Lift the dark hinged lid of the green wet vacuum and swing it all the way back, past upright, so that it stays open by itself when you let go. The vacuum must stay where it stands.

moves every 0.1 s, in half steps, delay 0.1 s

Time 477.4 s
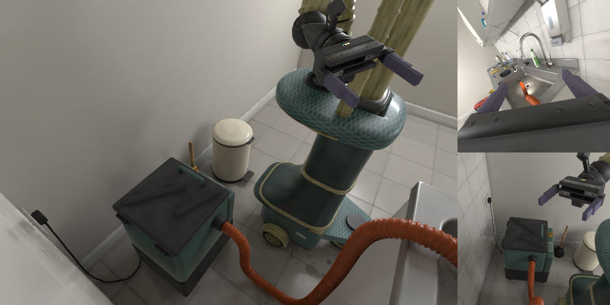C545 R567552337535507406407518467110e566493444

hold
R495508504502500504500
R484520511504498508500
R473534519508496513500
R465546526509496517500
R457560533513494522500
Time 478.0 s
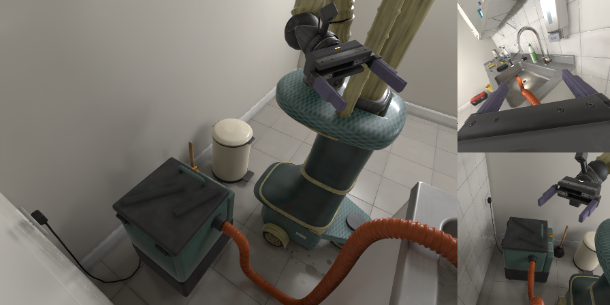C545 R561559340536515408407511466110e562494445

R447574540515494527497
R439582547517494531500
R441584551516494532500
R443584552516494532500
R443584552515494529495
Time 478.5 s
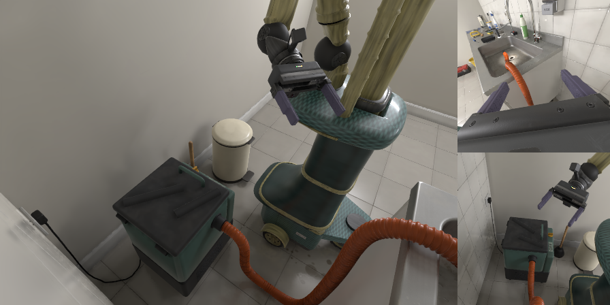C545 R546580353533537413409490460107e551498447

R442582554514494531500
R444582553514496531500
R446584554515496529500
R445584556514496528494
R444582558513498530500
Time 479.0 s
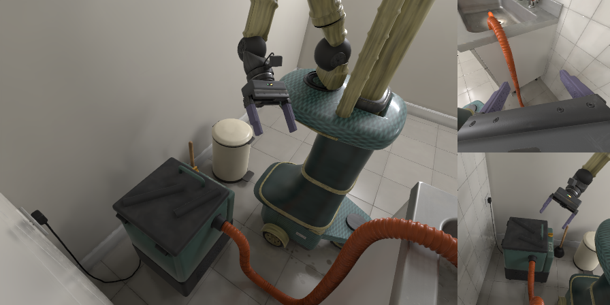C545 R532601366525554420415472455096e542502449

R446582557513498530497
R449582557513498530500e457532507
R448582558511498528496e456534509
R450582560512498527500
R450582560512500527497
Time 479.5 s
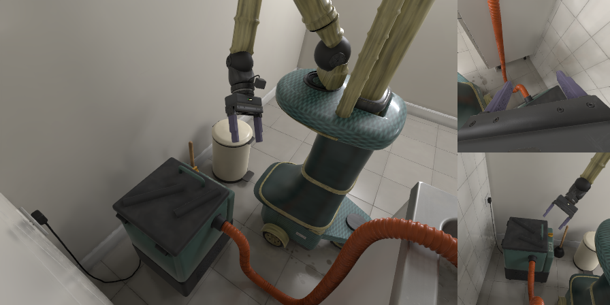C545 R517624382511567426426455449089e529511452

R451582561511500528500
R453580562511500528496
R453580562511500528500
R452582559511500528500
R454582560512502527500
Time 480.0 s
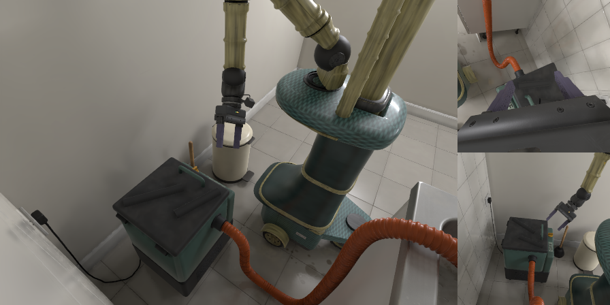C545 R504646398493574433439444444082e516524454

R456582562512504527496
R457582563511504528500
R457582563512506527500
R458584561512508527500
R461584558512510527500
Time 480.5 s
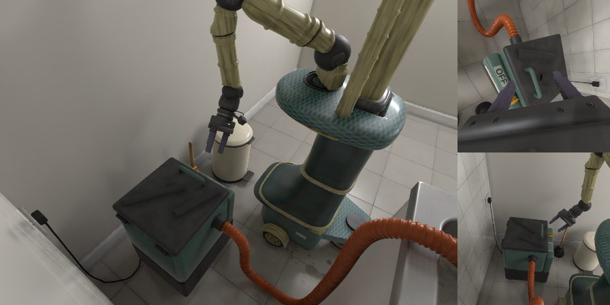C545 R491671416469576443453435440078e501548449

R467580553513512525500
R475570543513514522500
R484552528509514517500
R492532511506510512500
R496514505504506505500
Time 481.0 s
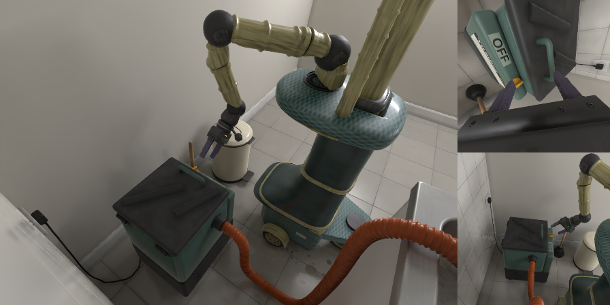C545 R484688426450573454459433438078e496569444

hold
hold
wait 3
R500500497
hold
hold
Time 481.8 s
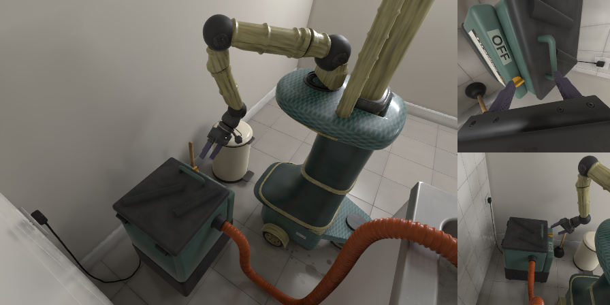C545 R484688426449573455458433438078e496569444

hold
R500504497
R496512492
R491526486499502502500
R484536478
R475546473
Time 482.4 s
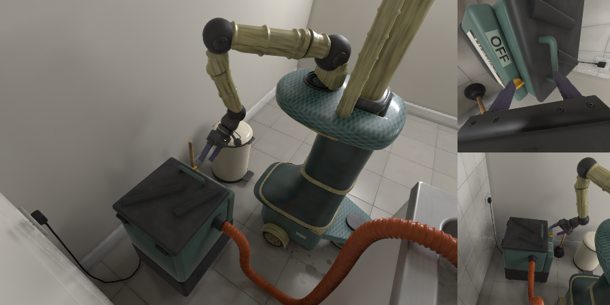C545 R483691424449573455458433439078e495572442

R469550469
R469548471
R473538477
R481526485
R488516489
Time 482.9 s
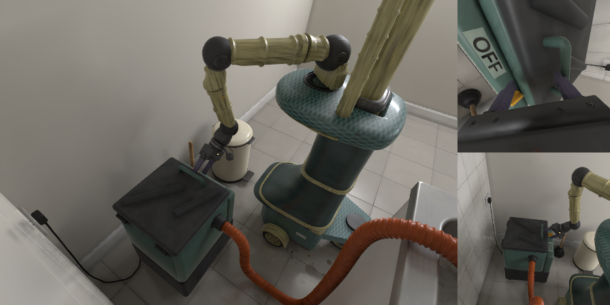C545 R475705416448573455458433439078e495584437

hold
hold
hold
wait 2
R499500502
hold
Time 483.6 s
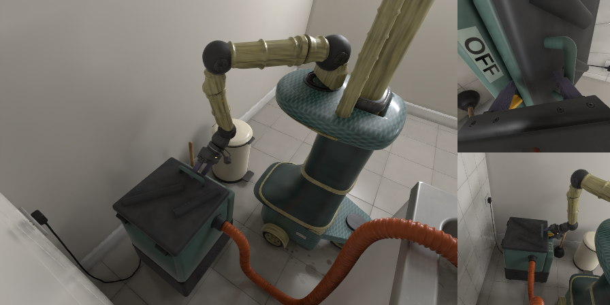C545 R474706416448573455458433439078e495585437

hold
hold
R500490500
R498480496
R495466494
R490448487e504448498
